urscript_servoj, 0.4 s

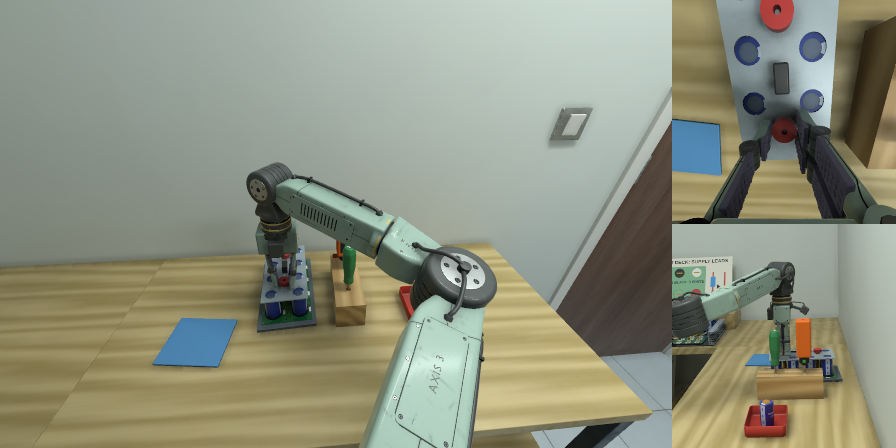R joints 52 97 -78 95 98 -101 -125, 749 -35 99, 0 0 -100, -19 -98 0, 26. Torso joints 600. Base. Camera 243 -24 553, 82 -23 -52, -27 -96 0
servoj([0.9000, 1.6920, -1.3617, 1.6533, 1.7120, -1.7685, -2.1747])
rq_move(199)
set_torso([0.600])
set_base([0.000, 0.000, 0.0000])

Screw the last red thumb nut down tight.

servoj([0.9014, 1.6998, -1.3685, 1.6529, 1.7195, -1.7612, -2.0850])
rq_move(219)
set_base([0.000, 0.000, -0.0002])
